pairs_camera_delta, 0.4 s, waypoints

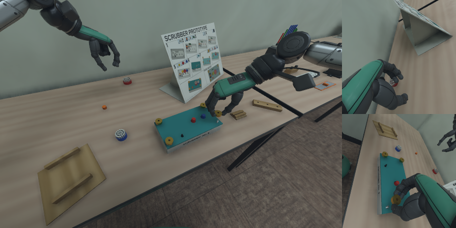R 165 -7 394, -1 69 72, -100 -7 6, 18, tips 16 30 124, 24 64 125, 7 62 125, -10 42 56, -22 42 51. L -244 -195 455, 0 69 72, -58 59 -57, 34, tips 15 -22 125, 24 -71 125, 6 -71 126, -10 -40 66, -22 -39 60. Base. Head 0 26. Camera 371, 0 -69 -72

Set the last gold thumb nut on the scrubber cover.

R: position x=+7 y=+1 z=-1 rotation rx=-0.3 ry=+0.2 rz=-0.3 grip=-14 thumb thumb_x=+0 thumb_y=+7 thumb_z=-2 index index_x=-1 index_y=-4 index_z=-1 middle middle_x=-1 middle_y=-3 middle_z=-1 ring ring_x=+0 ring_y=+1 ring_z=-1 little little_x=+0 little_y=+0 little_z=+0 | L: position x=-1 y=+0 z=+1 grip=+1 thumb thumb_x=+0 thumb_y=+0 thumb_z=+0 index index_x=+0 index_y=+0 index_z=+0 middle middle_x=+0 middle_y=+0 middle_z=+0 ring ring_x=+0 ring_y=+0 ring_z=+0 little little_x=+0 little_y=+0 little_z=+0 | base forward=+0 left=+0 turn_left=+0.0
